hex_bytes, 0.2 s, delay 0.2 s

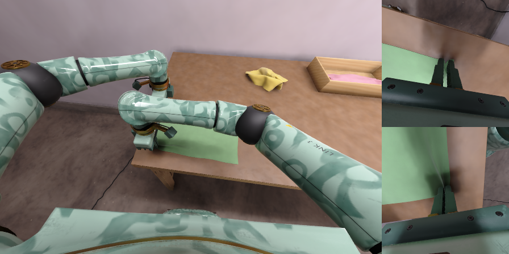R -135 468 221, 1 100 -1, -9 -1 -100, 2. L -113 468 407, 0 100 1, 9 -1 100, 9. Base. Camera 481, 0 84 54, 100 0 0

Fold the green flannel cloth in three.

800800800800800800F8C8007E78008087F67FFFA3800800800
